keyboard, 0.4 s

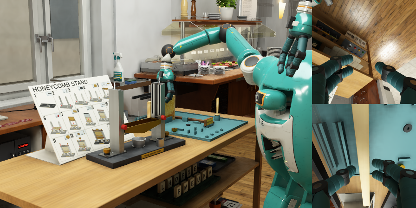R 31 353 1923, -13 97 -20, 82 -1 -58, 27, tips 0 -23 146, 12 22 147, -12 22 147. L 350 115 1058, -27 96 -2, -3 -3 -100, 38, tips 0 28 146, 12 -27 146, -12 -27 147. Base. Camera 480, 0 19 98, 100 0 0

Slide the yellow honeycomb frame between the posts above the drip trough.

R> f1 x11 thumb 0 6 0 index 0 -5 0 middle 0 -5 0
